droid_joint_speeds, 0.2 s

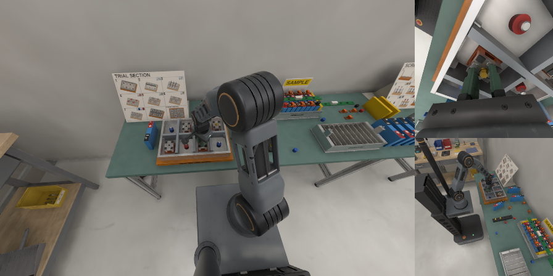R joints -23 25 119 0 37 -113, 418 150 94, -2 -1 -100, 69 72 -2, 22. Torso joints 522. Base. Head -5 56. Camera 11 160 718, 56 -5 -83, -9 -100 0

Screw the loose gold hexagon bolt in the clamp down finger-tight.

[-0.01, 0.01, -0.01, -0.04, 0.00, -1.22, 0.77, 0.000, 0.000, 0.000, 0.00, 0.00, 0.00]
